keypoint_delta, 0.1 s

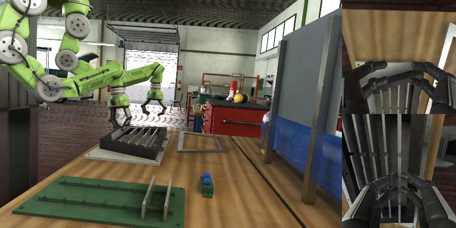R -205 215 1117, 19 98 -1, -98 19 4, 0, tips 19 -7 146, 18 10 146, -18 9 146, -18 -7 146. L -84 187 1389, 0 100 0, 100 0 -7, 46, tips 18 31 131, 18 -31 131, -18 -31 131, -18 31 131. Base. Camera 288, 1 12 99, 100 -8 0

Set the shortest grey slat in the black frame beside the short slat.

R499500499494503501503500501t500513494i500482491m500480490r500519490 L500500500495500500504500499t500500500i500500500m500500500r500500500 B500500500
